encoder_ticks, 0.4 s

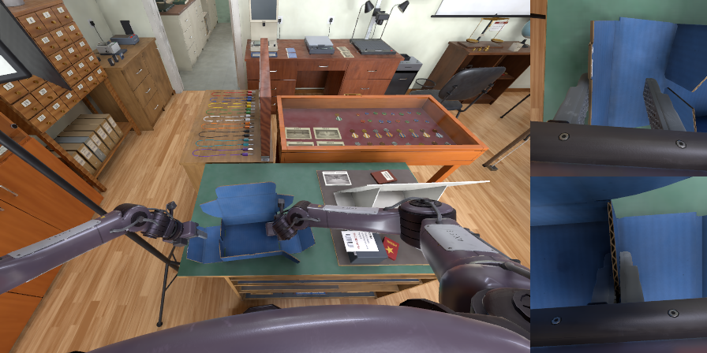R joints 48 33 -94 87 -35 -47 120, 462 -105 18, 39 0 -92, 1 -100 0, 3. L joints 49 56 -85 90 -43 -8 114, 448 215 55, 14 -33 -93, -1 -94 34, 50. Torso joints 881. Base. Camera 127 -9 787, 63 -8 -77, -12 -99 0
2594,2423,980,3040,1647,1513,3419,3,2603,2682,1080,3074,1561,1962,3342,50,881,0,0,2048

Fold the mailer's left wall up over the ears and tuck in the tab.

2590,2413,969,3016,1666,1524,3406,3,2603,2678,1082,3068,1561,1967,3342,50,880,0,0,2048
